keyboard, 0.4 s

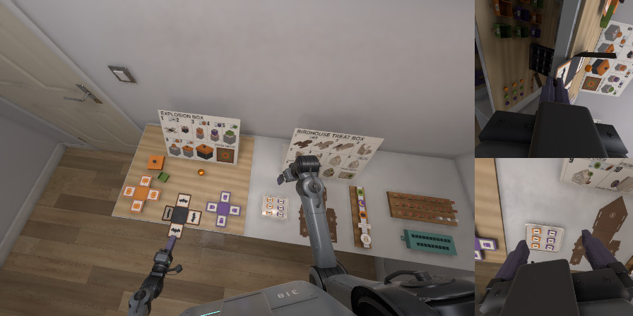R 247 788 198, 0 100 0, 98 0 20, 94. L -331 974 -68, 13 50 86, 8 -87 49, 5. Base. Camera 989, 0 93 36, 100 0 0

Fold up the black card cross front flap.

L> d1 r15 w2 k3
